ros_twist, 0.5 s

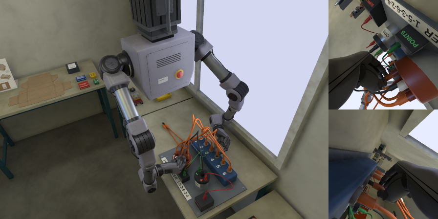R -255 -205 947, -42 89 -14, -90 -43 -1, 9, tips 15 32 124, 21 58 126, 5 55 125, -12 43 55, -28 40 51. L -186 8 961, 44 -90 1, 90 44 -1, 4, tips 10 -37 123, 21 -57 125, 5 -54 126, -12 -43 56, -28 -40 51. Base. Camera -843 453 1983, 68 -37 -64, -52 -85 -6

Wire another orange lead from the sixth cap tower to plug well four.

right_twist: {linear: {x: 0.000, y: 0.000, z: -0.004}, angular: {x: 0.00, y: 0.00, z: 0.00}}
right_gripper: {position: 0.000}
right_thumb: {thumb_x: 0.000, thumb_y: 0.000, thumb_z: 0.000}
right_index: {index_x: 0.000, index_y: 0.000, index_z: 0.000}
right_middle: {middle_x: 0.000, middle_y: 0.000, middle_z: 0.000}
right_ring: {ring_x: 0.000, ring_y: 0.000, ring_z: 0.000}
right_little: {little_x: 0.000, little_y: 0.000, little_z: 0.000}
left_twist: {linear: {x: -0.004, y: -0.003, z: 0.016}, angular: {x: -0.03, y: 0.00, z: 0.00}}
left_gripper: {position: 0.000}
left_thumb: {thumb_x: 0.000, thumb_y: 0.000, thumb_z: 0.000}
left_index: {index_x: 0.000, index_y: 0.000, index_z: 0.000}
left_middle: {middle_x: 0.000, middle_y: 0.000, middle_z: 0.000}
left_ring: {ring_x: 0.000, ring_y: 0.000, ring_z: 0.000}
left_little: {little_x: 0.000, little_y: 0.000, little_z: 0.000}
cmd_vel: {linear: {x: 0.000, y: 0.000}, angular: {z: 0.000}}
